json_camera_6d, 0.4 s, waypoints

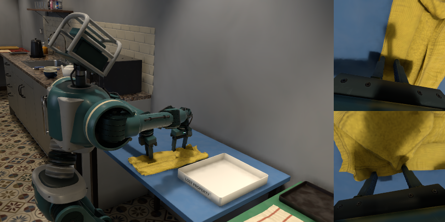R 66 202 1626, -13 91 40, -80 14 -58, 64. L -89 227 1519, 8 91 41, 51 32 -80, 23. Base. Camera 1507, 5 -95 -31
{"right": {"position": [0.066, 0.202, 1.626], "rotation": [0.588, 0.394, -0.706, -0.798, 0.145, -0.585], "gripper": 0.064}, "left": {"position": [-0.089, 0.227, 1.519], "rotation": [0.860, -0.269, 0.434, 0.505, 0.322, -0.801], "gripper": 0.023}, "base": [0.000, 0.000, 0.000]}

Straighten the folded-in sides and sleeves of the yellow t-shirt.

{"right": {"position": [0.065, 0.207, 1.627], "rotation": [0.588, 0.394, -0.707, -0.798, 0.142, -0.585], "gripper": 0.064}, "left": {"position": [-0.104, 0.230, 1.510], "rotation": [0.860, -0.267, 0.436, 0.506, 0.322, -0.800], "gripper": 0.023}, "base": [0.000, 0.000, 0.000]}
